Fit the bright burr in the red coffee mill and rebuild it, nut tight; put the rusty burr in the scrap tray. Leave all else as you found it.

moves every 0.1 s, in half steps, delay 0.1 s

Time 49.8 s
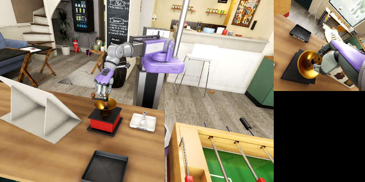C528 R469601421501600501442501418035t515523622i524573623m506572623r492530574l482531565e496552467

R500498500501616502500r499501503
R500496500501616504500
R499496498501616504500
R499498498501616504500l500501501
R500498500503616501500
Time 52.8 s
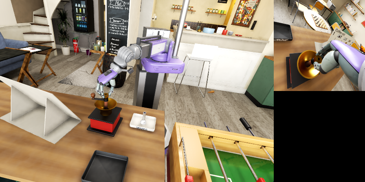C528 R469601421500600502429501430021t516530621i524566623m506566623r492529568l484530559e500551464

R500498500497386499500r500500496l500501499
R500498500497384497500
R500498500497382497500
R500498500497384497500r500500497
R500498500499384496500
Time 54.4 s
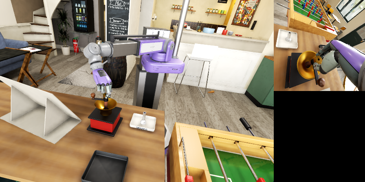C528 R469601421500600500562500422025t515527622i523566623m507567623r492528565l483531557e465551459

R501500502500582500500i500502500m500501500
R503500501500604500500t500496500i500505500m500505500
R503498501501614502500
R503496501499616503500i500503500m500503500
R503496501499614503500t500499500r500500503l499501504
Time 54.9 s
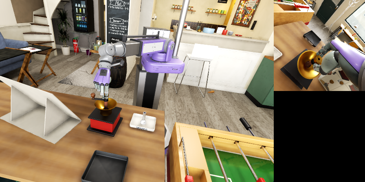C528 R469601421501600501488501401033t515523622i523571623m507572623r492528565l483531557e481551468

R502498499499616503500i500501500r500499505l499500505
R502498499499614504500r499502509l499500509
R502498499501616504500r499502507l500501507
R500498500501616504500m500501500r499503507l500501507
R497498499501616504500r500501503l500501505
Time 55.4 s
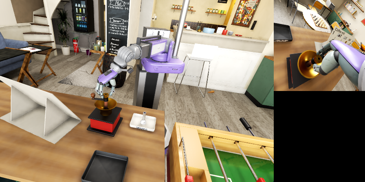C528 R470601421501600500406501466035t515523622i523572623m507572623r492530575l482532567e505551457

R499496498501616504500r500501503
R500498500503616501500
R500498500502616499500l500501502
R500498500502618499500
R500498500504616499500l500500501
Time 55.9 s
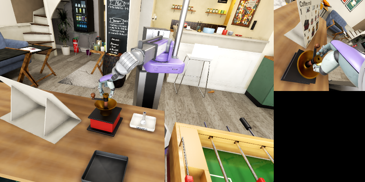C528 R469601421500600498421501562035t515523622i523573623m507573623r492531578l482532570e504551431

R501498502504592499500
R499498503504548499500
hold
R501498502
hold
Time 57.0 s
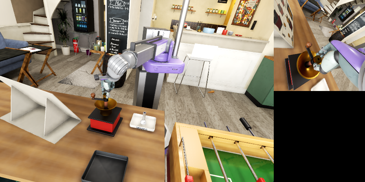C528 R469601421500600500452500588026t515527622i524568623m507568623r492531578l482532571e496551422

R500498500500470500500t500507498i500494499m499498499r500499498l501500499
R501500502500438500500t501511496i499491498m499495498r500499496l502499496
R501500502500406500500
R501498502498388501500t500511496m500494497r500499496l502499496
R501498502498382501500t500513496i499492498r500499496l501499496
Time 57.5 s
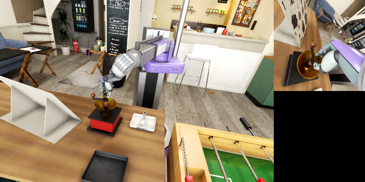C528 R469601421501600501416500553022t516529621i524565623m506566623r492530575l483531567e505551435

R501498502498382501500t500514495i499491498m500493497r500499496l501499496
R501498502498382501500m500493498r500499496l501499496
R501498502498382501500r500499496l501500497
R501498502498384501500r500499496l501500497
R501498502497384499500r500499496
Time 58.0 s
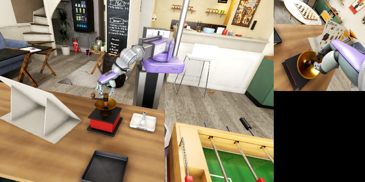C528 R469601421500600502411501455021t516529621i524565623m506566622r492529570l484530561e503551460

R501498502497386499500r500499496l500500498
R501498502497386499500
R501498502497384499500
R501498502497384497500r500500497l500501499
R500498500499384496500
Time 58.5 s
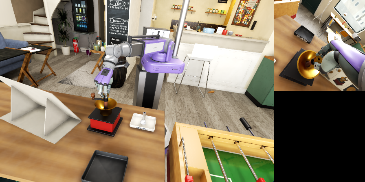C528 R469601421499600501490501400021t515529621i524565623m506566622r492528567l483530558e482551468

R500496500499384496500
R500496500499390496500
R500496500499426496500
Rr500501498
hold
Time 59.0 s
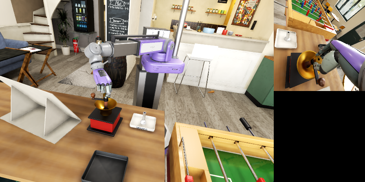C528 R469601421499600500566500425021t516529621i524564623m506565622r492528565l483531556e465551458

hold
Rt499507498i499496499m500497499r500500499
R501498502500506500500t501500500i500501500m500499500r500499501
R501498502500518500500t500499500m500501500
R501498502500536500500
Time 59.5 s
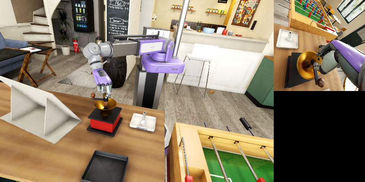C528 R469601421500600500563500422024t516527621i524566623m506567623r493528565l483531557e466551459

R503498501500568500500t500499500i500501500m500501500
R503498501501596502500m500501500
R503498501501612502500t500496500i500504500m500504500
R503498501498616501500
R503498501499616503500i500504500r500501502l500500502
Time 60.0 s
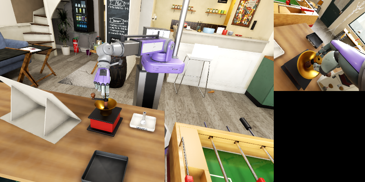C528 R469601421501600501499501400030t516524621i524569623m506570623r493528565l483531557e479551467

R501498502499616503500t500499500i500503500m500502500r499501505l500500506
R500498500499616503500r499501506l499501509
R502498499501616502500t499500500i499501500r499502508l499501506
R502496499501614504500
R499496498501614504500m501500500r500502505l500501502
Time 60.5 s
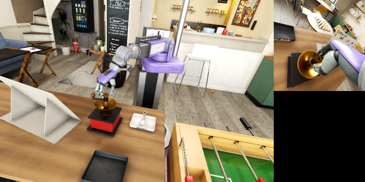C528 R470601421502600500410501457035t515523621i524572623m506572623r492530574l482532565e504551459

R499498498501616504500l500501505
R500498500503616501500r500501502l500501505
R500498500503618501500l500500504
R500498500504616501500
R500498500504614499500
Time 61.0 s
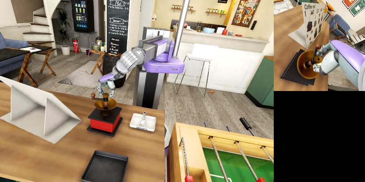C528 R469601421500600498416501554035t515523621i523572623m507572623r492531578l482532570e505551433

R500498500504608499500
R499498503504570499500
R501498502504528499500
R501498502502506499500
R501498502
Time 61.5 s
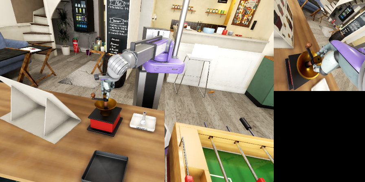C528 R469601421500600500453500588035t515523621i523572623m507572623r492531578l482532570e496551421

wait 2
Rt500501500i500498500m500499500
R501498502500498500500t500504500i500495500m500496500
R501498502500496500500i500495500m500496500
R501498502500494500500t500504500i500494500m500496500
R501498502500486500500t500503500m500496500
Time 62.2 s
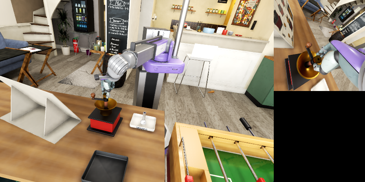C528 R469601421500600500452500588027t515526621i523568623m507569623r492531578l482532570e496551421

R501498502500470500500t500503501i500499500m500496501
R500500500499436498500t500501500i500496500m500499500
R500500500497406499500t501508498i499493499m499497499r500499497l501500498
R501500502498390501500t501514495i499490498m499494497r500499496l502499496
R501498504499384503500t500515495i499490498m500492497r500499496
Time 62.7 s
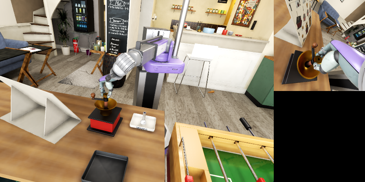C528 R469601421501600500410501544022t516529622i523565623m506566623r492531576l482532568e505551435

R501498504499382503500t500516495i499489498m500491497r500499496l502499496
R501498504498382501500r500499496l501499496
R501498502498382501500r500499496l501499496
R501498502497384499500r500499496l501499496
R501498504497384499500r500499496l501500497
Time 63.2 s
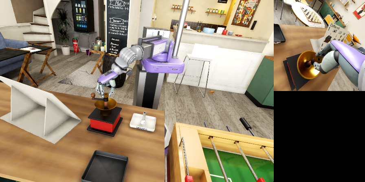C528 R469601421500600501416501446021t516529622i524564623m506566623r492529571l484530562e503551460

R501498504497384499500r500499496
R501498504497386499500r500499496l500501498
R499498503497384499500
R499498503497384499500r500500496l500501499
R499496503499384496500
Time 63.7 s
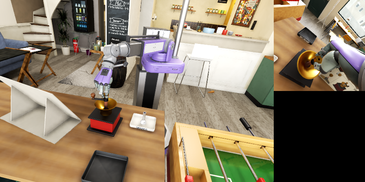C528 R469601421499600501500501400021t515529622i524564623m506565623r492528566l483531558e482551468

R501496502499382496500
R501496502499390496500t500514495i499492498r500501497l500500499
R498496501499428496500m500492497
R498496501501472497500m500493497
Rt500514496
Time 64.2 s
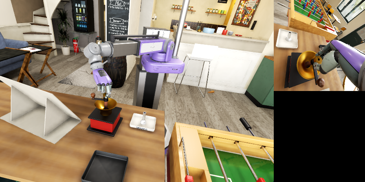C528 R469601421499600500566500425021t515528622i524563623m506565623r492529564l483531556e465551458

Rt500515495l501500501
R501496502499500498500
hold
hold
R501498502500502500500t500507498i499496499m500497499
R501498502500506500500t501500500i500499500m500499500r499500500l499500500
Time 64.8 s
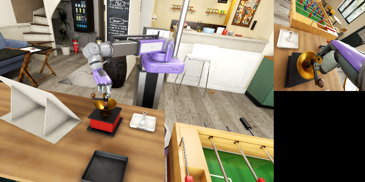C528 R469601421500600500567500425021t515528622i524563623m506565623r493529564l483531556e465551458

R501496502500518500500t500499500i500501500m500501500r499500500l499500500
R500498500500536500500r501500500l501500500
R501498502500568500500t500499500i500501500m500501500r501500500l501500500
R501498502500596500500i500501500
R501498502501612502500t500495500i500506500m500505500r499500501l500500501
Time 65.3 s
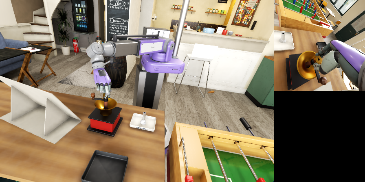C528 R469601421501600501537500407025t515526622i525566623m506568623r493529564l483531556e474551465

R501498502499616503500i500512500m500506500r499500507l500500506
R503498501499614503500i499508499m500504500r499500506l500499507
R503498501499614503500t500499500i499502499l500501507
R502498499501614502500t500501500r499501503l500501504
R502496499501614504500t500501500i500498500r500501503
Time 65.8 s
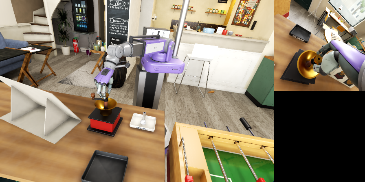C528 R469601421501600501450501414037t515522622i524575623m506573623r492529570l482530563e494551468

R501496497501616504500i500499500r500501503l500501502
R499498498501616504500r500501503l500501502
R500498500501616504500r499501503l500501502
R500498500503618501500r499501504l500501505
R500498500503618501500
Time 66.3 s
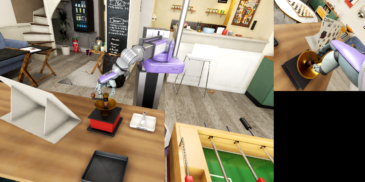C528 R470600421501600499400501506035t515523622i524573623m506573623r491531576l482532566e507551444

R500498500503616501500l500500502
R500498500504616501500l500500501
R500498500504608499500l500500501
R500498500504570499500
R501498502502530499500
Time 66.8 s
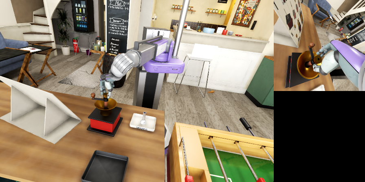C528 R469600421499600499448500585035t515523622i524573623m506573623r491531579l482532570e497551422

hold
hold
hold
Rt500503500i500497500m500496500
R501498502502498499500t500505500i500496500m500494500
R501498502500496500500i500496500m500494500
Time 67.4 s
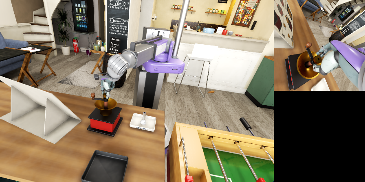C528 R469600421500600500453500588032t515524622i524571623m506571623r491532579l482532570e496551421

R501498502500494500500t500504500i500496500m500495500
R501498502500486500500t500504500i500496500m500499500
R501500502500470500500t500499500i500496500
R501500502499438498500t500505498i499498499m500495498r500500498
R501498502499406498500t501512496i499496499m500492497r501499496l501499497
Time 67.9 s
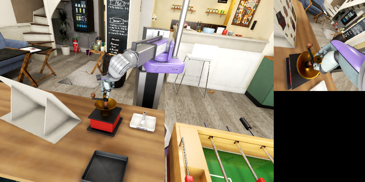C528 R469601421500600500439500579025t516527622i524566623m506567623r491532579l482532570e500551426

R501498502498388501500t501517494i499495498m499490496l502499496
R501498502499384503500t500516495i499494499r500499496
R501496504498382501500r500499496l502500496
R501496502498384501500m500491497r500499496l501499496
R501498502498382501500t499514495r500499496l501499496
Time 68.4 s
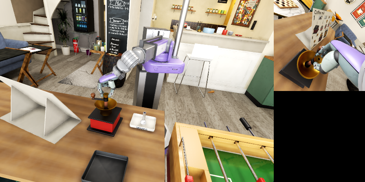C528 R469601421501600501400501494022t517529621i523566623m505566623r492530574l483531564e507551451

R501498502498384501500r500499496l501499496
R499498503497382499500r500499496
R499498503496384499500r500499496l500500498
R499496503496384499500r500499496l500501498
R501496502497384499500
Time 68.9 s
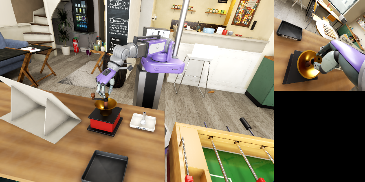C528 R469601421499600501452501412021t516529621i523566623m506566623r492529568l484530559e492551468

R500496500499384496500t499514496r500500496l500501499
R500496500499384496500
R500496500499382496500
R500496500499390498500
R500496500499430496500
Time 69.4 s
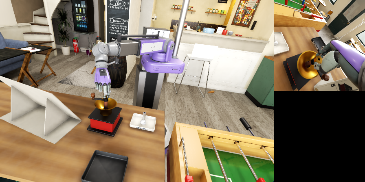C528 R469600421499600501549501413022t515529622i523565623m506566623r492528565l483531557e468551461

R500496500499470496500
hold
hold
R502498499500502500500t499511496i500496499m500493498
R502498499500506500500t499504499i500499500m500498499r500500499
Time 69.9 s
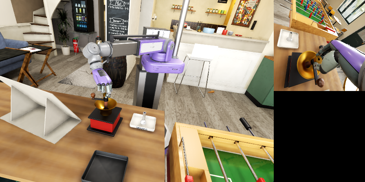C528 R469600421500600500567500426022t516529622i523565623m506565623r492528565l483531557e465551458

R503496501500520500500t500499500i500501500m500501500r500500501
R501498502500536500500r499500500
R501498502500568500500i500501500m500501500r500500499
R501498502500596500500t500499500i500501500m500501500r500500499
R503498501501612502500t500497500i500503500m500503500
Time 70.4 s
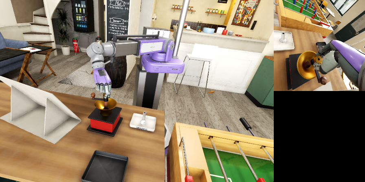C528 R469600421500600500537500407026t515527622i524567623m506568623r492528566l483531557e474551466

R503498501501614502500t500495500i499506500m500505500r500500503l500500503
R503498501499614503500i500505500r500501506l500500504
R501498502499616503500t500498500i500502500l499500509
R502498499499616503500r500500505l499500505
R502496499501614504500r499502505l499501505
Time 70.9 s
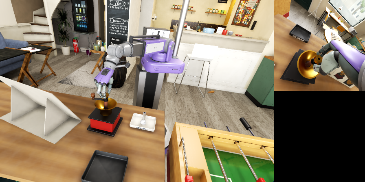C528 R469601422502600500441501419035t515522622i523572623m506573623r492529571l482531563e498551466

R500496500501614504500r499502505l500502504
R500496500501616504500l500501506
R499498498501616504500r500501502
R500498500503616501500l500500502
R500498500503616501500l500500501
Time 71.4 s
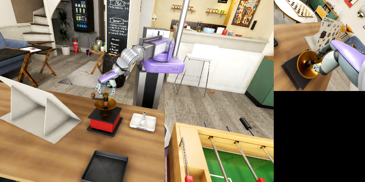C528 R470600421501600499400501496035t515522622i523572623m506573623r491531578l482532569e507551449

R500498500503616501500
R500498500504616501500
R498498501504608499500
R498498501504570499500
R501498502502530499500
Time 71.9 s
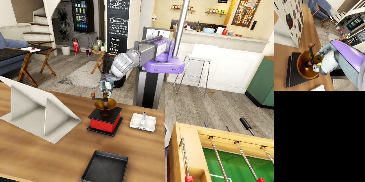C528 R469600421499600499448500585035t515522622i523572623m506573623r491531578l482532570e497551422

R501498504502506499500
hold
hold
hold
Rt500502500m500497499
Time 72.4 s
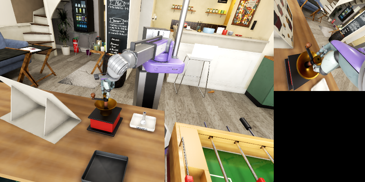C528 R469600421500600500453500588035t515522622i523572623m506573623r491531578l482532570e496551421

R501498502500498500500t500505500i500496500m500494499
R500498500500496500500
R500498500500494500500t500504500i500496500m500496500
R501498502500486500500t500504500i500496500m500496500
R501498502500472500500t500504500i500496500m500501500
R501500502499440498500t500503499i500499500m500499500
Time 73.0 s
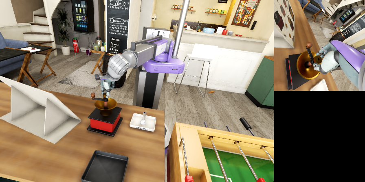C528 R469600421500600500446499584025t515527622i524567623m506566623r491531578l482532570e498551423

R501500502499410498500t500509497i500497499m500496498r500499497l501500498
R501498504498392501500t500515494i499494498m500492497r500499496l502499496
R501498504498388501500t500515495r500499496
R501496504498388501500t499515495i499493499m500492498r500499496l502500496
R501496504498388501500r500499496l502500496
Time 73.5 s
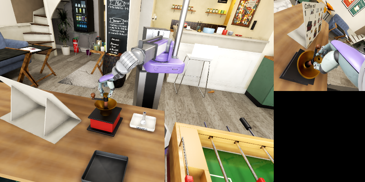C528 R469600421501600501402501518021t517530621i523566622m506566622r492530575l483531566e507551445

R499496504498388501500r500499496l501499496
R499496504496388501500m500492497r500499496l501499496
R499496503496390499500r500499496l500499496
R499496503497388499500r500499496
R499496503497388499500t499514495r500499496l500501498
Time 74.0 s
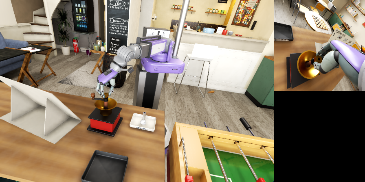C528 R470600421500600501430501429021t516530621i524565623m506566623r492529569l484530559e497551465

R499494503497390499500r500500496
R499494503497390499500
R498494501497388499500
R500494500497388497500r500500497l501500500
R500492500499394496500
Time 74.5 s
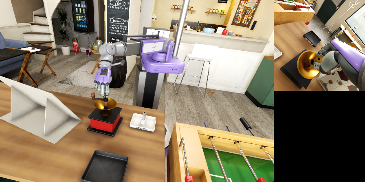C528 R469600421499600501518501402021t516530621i524565623m506566623r492529566l483531557e475551466

R500492500499430496500
R500492500499472498500
hold
Rt500512497i499496499m500493498
R500498500t500509497i499497499m500494498
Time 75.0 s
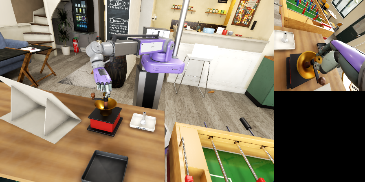C528 R469599421500600500556500417021t515530621i524565623m506567623r492528565l484531557e468550461

R500492500
R500480500
R501468504
R502460510500504500500
R498472524500510500500
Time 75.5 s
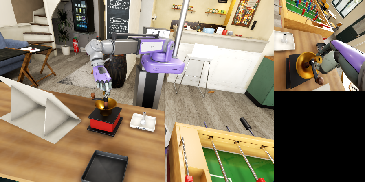C528 R469595421500600500556500417022t514529621i523565623m506567623r492528565l484531557e468546462

R495496544500516500500t501511497
R490528565500522500500t501512496i500495499m500492497
R487554581500528500500t501514496m499491497
R482568585500534500500i499494499
R476576585500536500500
